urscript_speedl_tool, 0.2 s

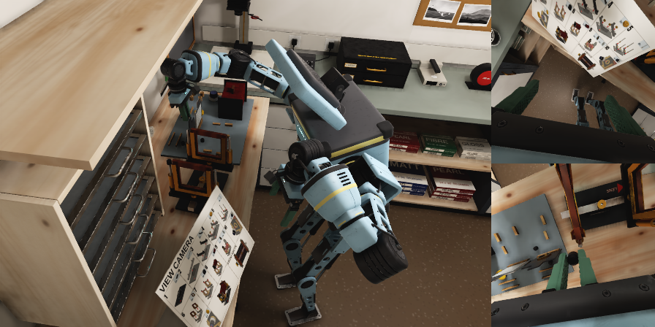R -210 874 1220, 17 99 -4, -25 1 -97, 18. L 125 823 707, -25 97 -5, -21 0 98, 110. Base. Camera 1175, 2 68 73, 100 -3 0

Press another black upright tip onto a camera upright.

speedl(in_tool([0.011, 0.057, 0.086, 0.00, 0.00, -0.01]), a=5) # right
rq_move(255) # right
speedl(in_tool([0.000, 0.000, 0.000, 0.00, 0.00, 0.00]), a=5) # left
rq_move(0) # left
set_base([0.000, 0.000, 0.00])
